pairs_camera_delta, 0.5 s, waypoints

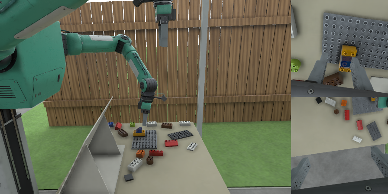R 64 -199 710, 3 96 29, 0 -29 96, 110. L -4 137 1070, -10 95 29, -8 29 -95, 41. Base. Camera 521, -4 -96 -29

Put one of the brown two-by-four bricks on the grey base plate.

R: position x=+0 y=+0 z=+1 | L: position x=+132 y=+0 z=+95 rotation rx=-0.6 ry=+12.5 rz=-4.1 grip=+7 | base forward=+0 left=+0 turn_left=+0.0
